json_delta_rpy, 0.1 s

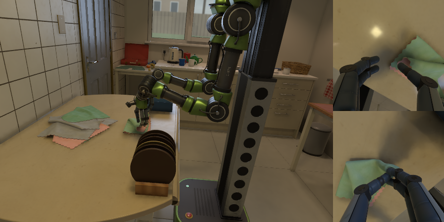R 479 -130 853, 0 0 -100, -76 -64 -1, 0, tips 0 -4 145, 12 4 146, -12 -1 145. L 478 113 873, 0 0 -100, 57 -82 0, 39, tips 0 29 145, 12 -28 147, -12 -28 147. Base. Camera 305 1119 1342, 3 -93 -36, -100 -6 6

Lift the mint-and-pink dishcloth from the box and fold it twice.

{"right": {"position": {"x": 1.7, "y": 1.1, "z": 1.4}}}
